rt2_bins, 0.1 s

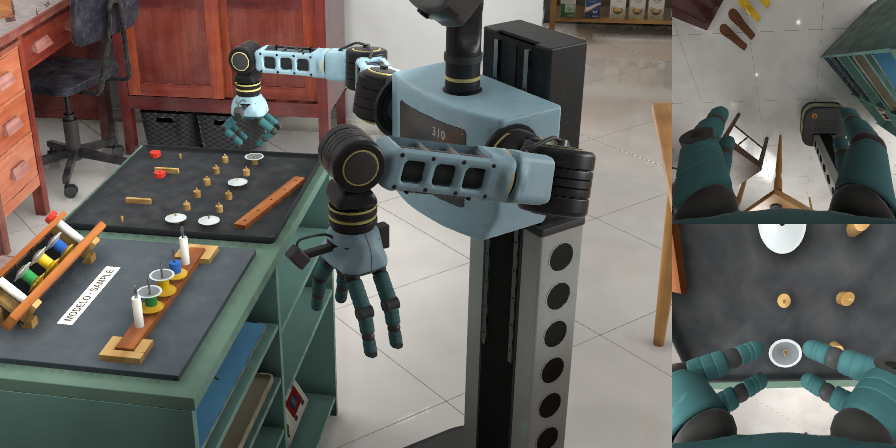R 119 -734 58, 1 1 -100, 72 -69 0, 32, tips 19 -25 109, 19 24 109, -19 24 109, -19 -24 109. L 518 402 277, 0 0 -100, 0 -100 0, 112, tips 19 66 131, 19 -66 131, -19 -66 131, -19 66 131. Base. Camera 1094 1363 947, -45 -78 -43, -86 51 -2

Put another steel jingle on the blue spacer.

0 128 127 124 128 128 129 180 128 128 128 128 128 128 128 128 128 128 128 128 128 128 128 128 128 128 0 128 128 128 128 128 128 128 128 128 128 128 128 128 128 128
